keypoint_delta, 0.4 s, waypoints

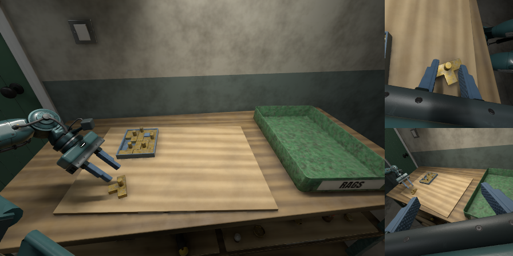R 450 57 173, -62 30 73, 77 4 63, 110. L -238 385 334, 67 73 -11, -17 1 -99, 35. Base. Head 23 35. Camera 467, 0 57 82, 100 0 0

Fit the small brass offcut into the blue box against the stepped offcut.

L518533497502498507498499489 B500500500 E499500
